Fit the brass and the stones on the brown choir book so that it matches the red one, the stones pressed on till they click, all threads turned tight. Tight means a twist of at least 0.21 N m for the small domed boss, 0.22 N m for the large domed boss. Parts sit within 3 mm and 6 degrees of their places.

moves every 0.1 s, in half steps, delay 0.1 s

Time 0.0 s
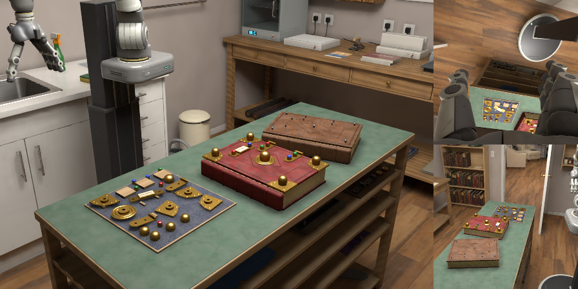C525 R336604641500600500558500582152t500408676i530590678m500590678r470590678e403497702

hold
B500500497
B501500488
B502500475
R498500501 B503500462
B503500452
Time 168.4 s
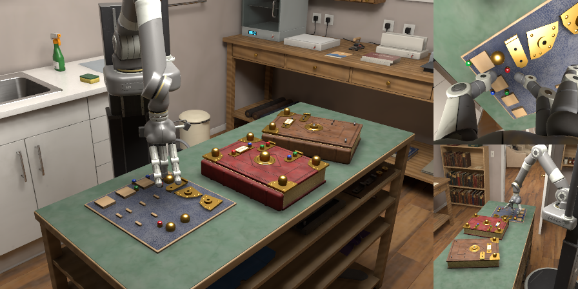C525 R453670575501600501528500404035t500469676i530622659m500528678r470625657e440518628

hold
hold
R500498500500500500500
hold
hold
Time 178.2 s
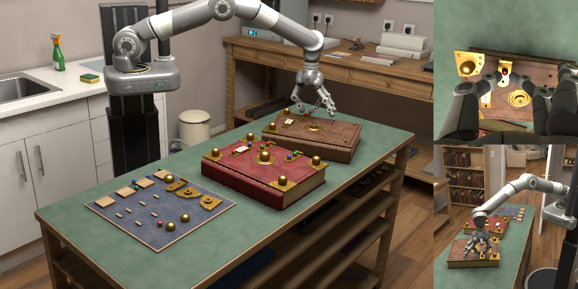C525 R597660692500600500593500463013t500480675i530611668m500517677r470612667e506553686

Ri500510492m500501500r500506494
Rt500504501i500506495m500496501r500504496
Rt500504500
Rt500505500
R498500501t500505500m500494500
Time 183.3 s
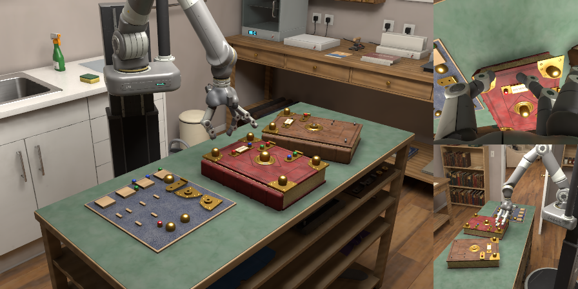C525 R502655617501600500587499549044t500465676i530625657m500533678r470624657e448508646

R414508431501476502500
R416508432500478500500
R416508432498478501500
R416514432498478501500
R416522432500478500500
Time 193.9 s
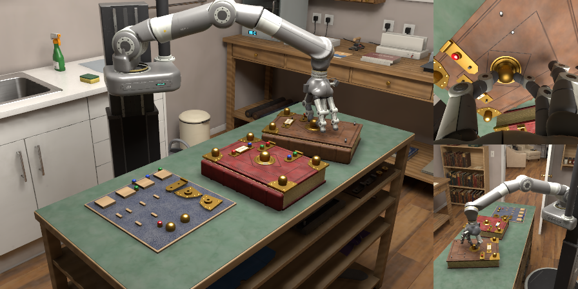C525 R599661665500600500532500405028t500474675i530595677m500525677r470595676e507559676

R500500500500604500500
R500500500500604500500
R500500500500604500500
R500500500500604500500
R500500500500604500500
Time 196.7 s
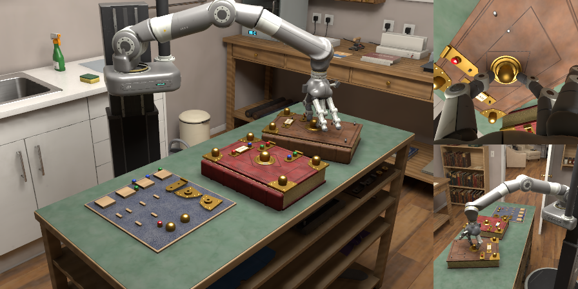C525 R599661665500600500541500409045t500465676i530624657m500533678r470625657e507558676

R498500501500400500500
R500500500500400500500
R500498500500400500500
R499500498500400500500
R500500500500400500500
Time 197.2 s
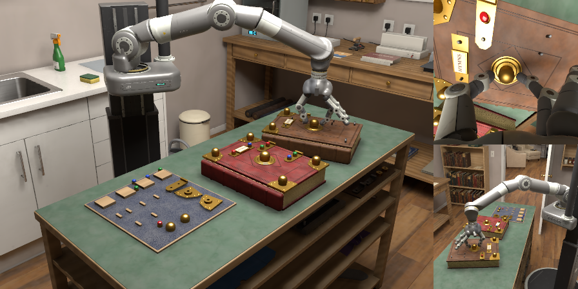C525 R599661665500600500598500482045t500465676i530624657m500533678r470625657e506559672

R498500501500400500500
R498498501500400500500
R500498500500398500500
R500500500500422500500
R500500500500464500500
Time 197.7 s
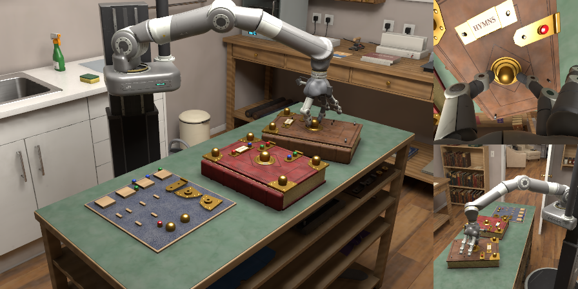C525 R599661665500600500572500569045t500465676i530624657m500533678r470625657e506560668

hold
hold
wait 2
Rt500505500m500495500
Rt500506500m500494500
Rt500506500m500494500
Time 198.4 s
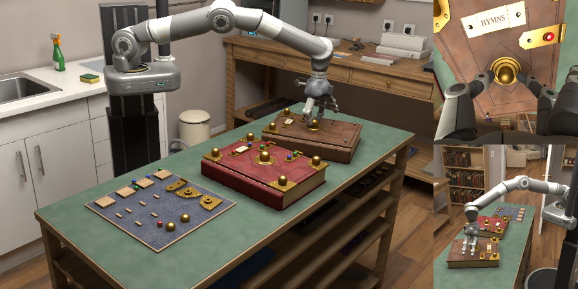C525 R599661665500600500566500575043t500466676i530624657m500532678r470625657e506560667

Rt500503499m500495499r500499501
Rt500508498i500497502m500488497r500495505
R499500498500510500500t500501500i500500499m500498500r500499500e500502494
R499500498500526500500t500501500i500501499m500499500r500501499e501502496
R499498498500556500500
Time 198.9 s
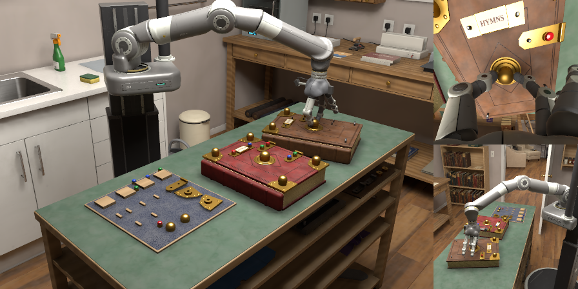C525 R599661665499600500568500573032t500471676i530622659m500526678r470622659e506561667

R499500498500586500500m500498499
R500500500500600500500
R497500499500602500500m500497499
R497498499500602500500m500497499
R498498501500602500500t500502500m500496499
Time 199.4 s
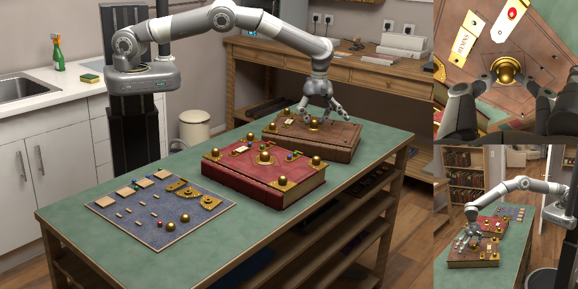C525 R599661665500600500600500505033t500471676i530625657m500528678r470625657e506560670

R500500500500602500500t500501500
R499500498500602500500m500495499
R498500501500602500500
R498500501500602500500
R500500500500602500500
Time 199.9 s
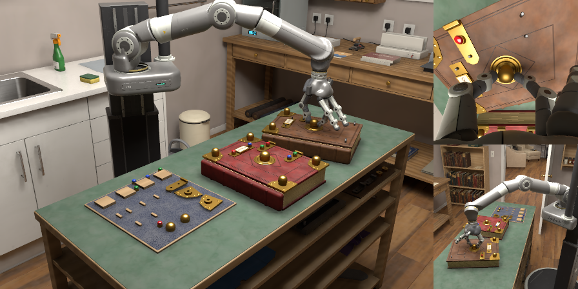C525 R599661665500600501559501420032t500471676i530625657m500527678r470625657e506559674

R498500501500602500500m500495499
R500500500500602500500
R500500500500602500500
R500500500498602501500t500502499m500496498
R497500499498602501500
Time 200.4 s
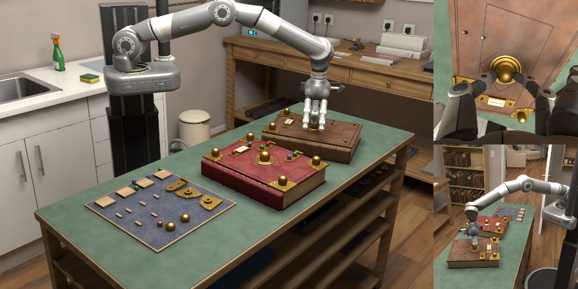C525 R599661665500600501466501406032t500470676i530625657m500526678r470625657e507558679

R498500501500602500500t500503499
R499498498500602500500
R499500498498602501500t500504499m500497499
R499500498498596501500t500505499i500499501m500495499r500499501
R497500499500558500500t500509497i500493506m500488497r500493506
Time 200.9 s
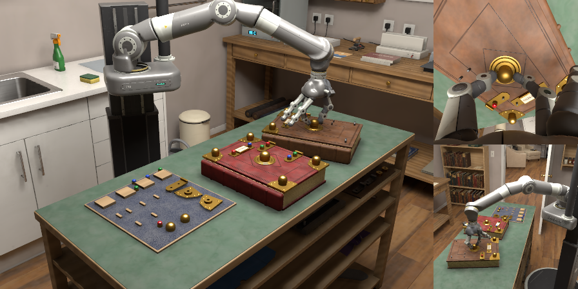C525 R599661665500600500403500476032t500470676i530625657m500525677r470625657e508559685

R497500499500520500500t500514496m500482494
Ri500492506r500492506
Rt500511497i500492506m500486496r500492506
Rt500508498i500495504m500491497r500495504
Rt500503499i500501499m500497499r500501499
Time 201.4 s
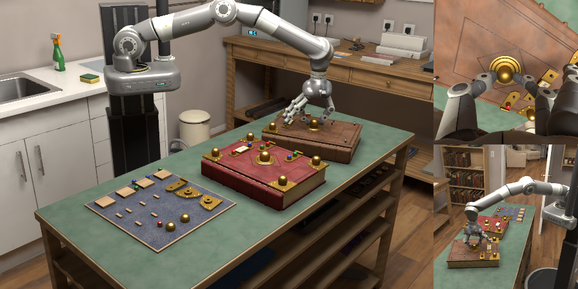C525 R599662665500600500400500503030t500471676i530615664m500524677r470616664e508559687

Rt500499500i500505496m500501500r500505496
Rt500498500m500502500
Rt500497500m500503500
Rt500496500m500504500
Rt500496500i500504497m500505500r500503497
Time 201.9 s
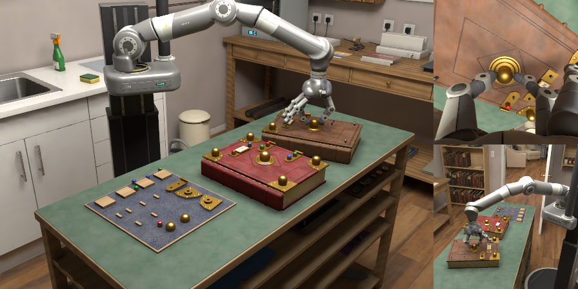C525 R599662665500600500400500502035t500468676i530618662m500526677r470618662e508559687

Ri500505496r500505496
Rt500499500i500505496m500503501r500505496
Rt500501500
R500498500500492500500i500502498r500502499
R500498500500456500500
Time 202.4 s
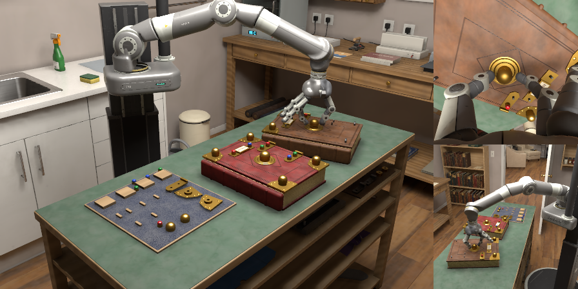C525 R599662665500600500400500502044t500464676i530624658m500532678r470624658e508559687

R500500500500416500500
R500500500500398500500
R499500498500396500500
R500500500500396500500r500502498
R500500500500396500500
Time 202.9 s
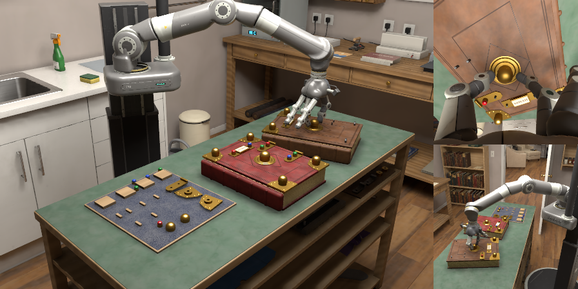C525 R599661665500600500424500434043t500465676i530624657m500532678r470623659e507558683

R500498500503396501500
R499498498501396502500
R500500500500398500500r500503497
R501500502500398500500
R498500501500396500500e497502474
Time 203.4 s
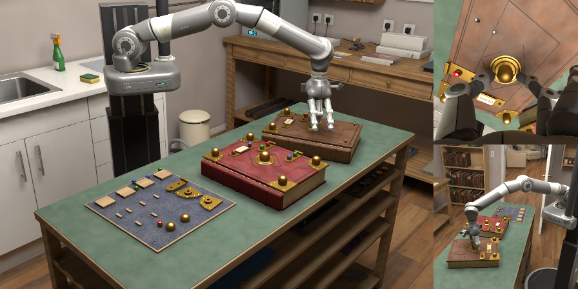C525 R599661665500600500514500401043t500465676i530624657m500532678r470623659e507558677

R499500498502396499500
R499498498502396499500
R498500501500398500500
R499500503500400500500
R501500502500400500500
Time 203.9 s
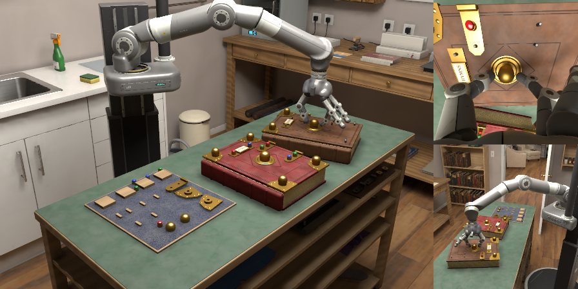C525 R599661665500600500591500458043t500465676i530624657m500532678r470622659e506559671

R499500498500400500500
R499500498500402500500
R500498500500402500500
R500498500500402500500
R498500501500432500500
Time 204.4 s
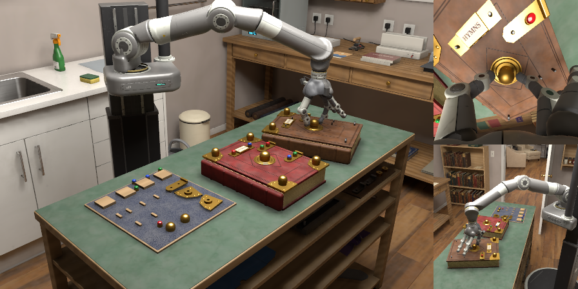C525 R599662665500600500587500550043t500465676i530624657m500532678r470622659e506560667

R498500501498472501500
hold
hold
Rt500502500m500497500r500502498
Rt500506500m500494500
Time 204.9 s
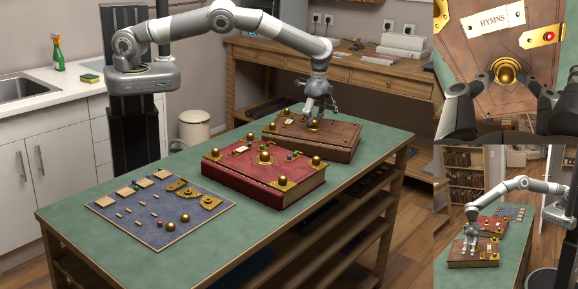C525 R599661665500600500567500574043t500465676i530624657m500532678r470622659e505560667

hold
Rt500503499m500496499
Rt500506498i500496504m500489497r500501499
R499500498500508500500t500501500i500501500m500498500r500504496
R499500498500518500500t500502500i500501500m500496499r500503497
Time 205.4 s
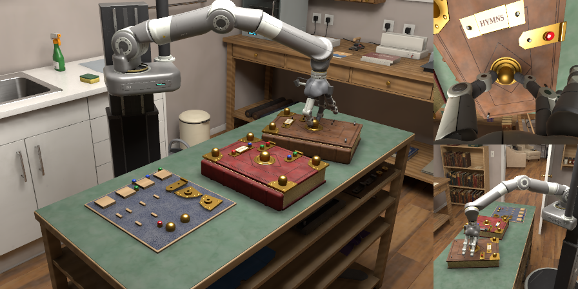C525 R599662665500600500567500574033t500471675i530624657m500527678r470621660e506561667

R499498498500546500500t500507498i500498502m500488496r500501499
R500498500500580500500t500511497i500493506m500480493r500496503
R500498500500598500500t500509497i500493506m500483494r500493505
R499498498500604500500t500507498i500492506m500486496r500493505
R499498498499604498500t500506499i500492506m500489497r500496503
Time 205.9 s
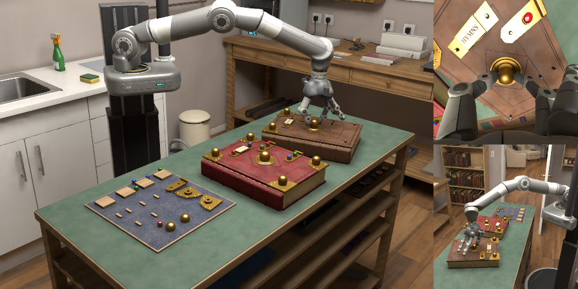C525 R599662665499600500596501528030t500473675i530619662m500526678r470614666e506560669

R499498498499602498500t500505499i500492506m500490497r500499500
R499498498500602500500t500504499i500492505m500491498
R499498498500602500500t500503499m500493498r500502498
R497500499500602500500t500502499i500499500m500494498r500506496
R497500499500604500500t500502500i500499500m500495499r500510493
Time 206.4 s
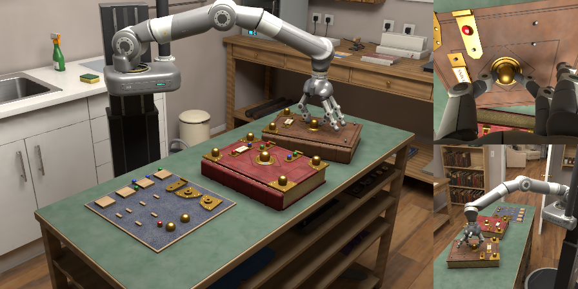C525 R600662665500600500576500435031t500472676i530607671m500526678r470604673e507560673

R497500499500604500500i500501499r500511492
R497500499500602500500t500503499i500501499m500493498
R497500499500602500500m500495498
R498500501500602500500t500503499i500502499m500496499r500507495
R500500500498602501500i500503498r500508494
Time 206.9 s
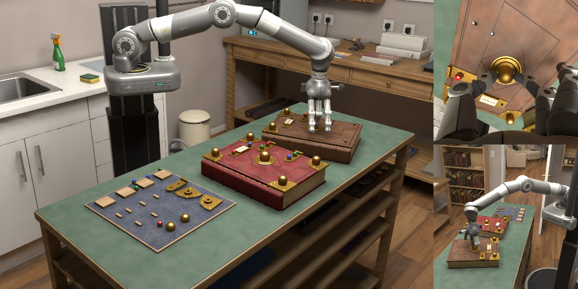C525 R599662665500600501488501401032t500471676i530608669m500526678r470609669e507559678

R500500500498602501500t500506499i500501499m500492498r500506495
R500500500499602498500t500507498i500495503m500490497r500501499
R499500498499602498500i500492505m500491497r500498501
R499500498500602500500t500505499i500492504m500493498r500499501e503504514
R499500498501602502500t500504499i500495503m500494499
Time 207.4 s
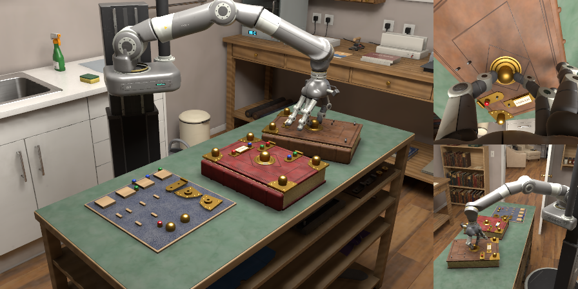C525 R599662665501600500411501454031t500471676i530605671m500526678r470609669e508559684

R499500498498572501500i500499500m500495499r500504497
R497500499498530501500t500503499i500503499r500505496
R497500499i500505497m500496499r500505496
Rt500502499i500507496m500497499r500507495
Ri500506496r500505496
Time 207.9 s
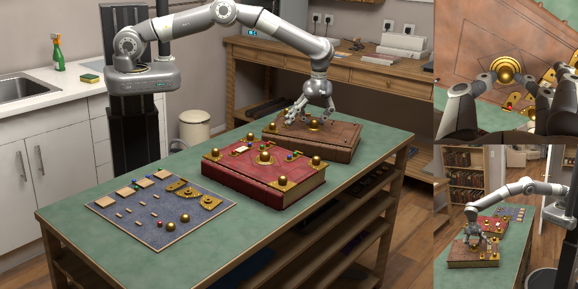C525 R599662665500600500400500506031t500471676i530604672m500526678r470608670e508560686

Rt500501500i500501500m500499500r500503498
Rt500500501i500496503m500501500r500497502
Rt500498500i500495503m500502500
Rt500497500m500503500
Rt500496500m500504500
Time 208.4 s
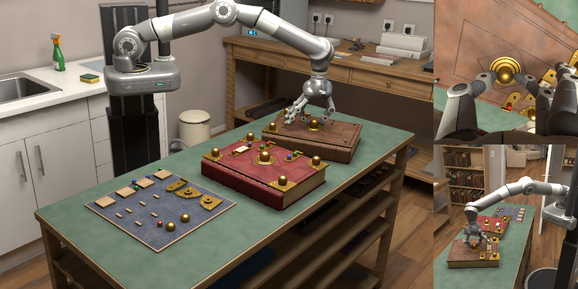C525 R599662665500600500400500505035t500469676i530604672m500527678r470608670e508560686

Rt500496500i500508495m500505500r500506496
Rt500498500i500514491r500511492
Ri500516489
Ri500512491r500507494
R500500500500498500500i500508494r500506495
